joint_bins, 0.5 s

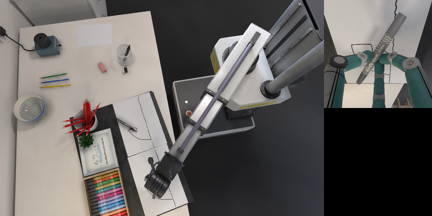R joints -45 111 111 0 -90 -115, 519 470 811, 0 1 -100, -94 34 0, 8, tips 0 -19 146, 8 6 144, -4 6 144. Torso joints 577. Camera 504 424 1804, -6 -28 -96, -99 17 1

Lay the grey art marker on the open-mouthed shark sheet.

128 128 128 128 128 128 0 128 128 128 128 128 128 128 128 128 94
